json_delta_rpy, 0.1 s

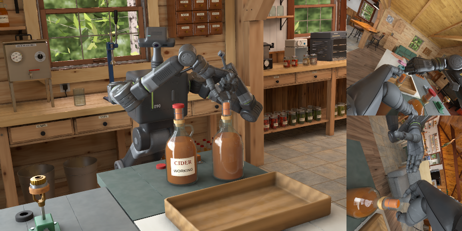R 607 19 1104, 50 18 -85, -32 95 2, 26, tips 15 18 124, 15 75 126, 7 43 72, -10 41 62, -21 40 56. L 472 79 1130, 26 -92 -29, -97 -23 -12, 96, tips 15 12 123, 21 -106 124, 4 -106 125, -13 -107 122, -28 -104 102. Base. Camera 1828 -832 1375, -87 44 -22, 46 88 -6

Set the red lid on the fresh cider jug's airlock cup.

{"right": {"position": {"x": -3.9, "y": -3.5, "z": 6.9}, "grip": 0.34, "thumb": {"thumb_x": -0.1, "thumb_y": -6.7, "thumb_z": 0.0}, "index": {"index_x": 0.0, "index_y": 6.3, "index_z": 0.0}}}
